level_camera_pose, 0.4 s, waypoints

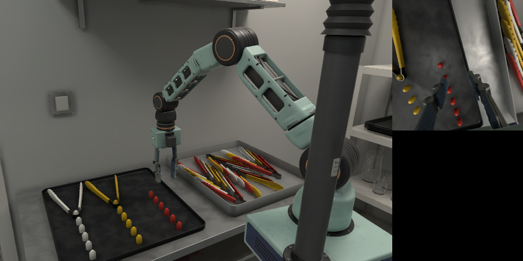R -98 510 1029, 0 100 2, 86 -1 51, 50. Base. Camera 614, 1 31 95, 100 -3 0
R476628507500600502586499551050 B500500500

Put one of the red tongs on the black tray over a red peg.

R512628522500600501586499552050
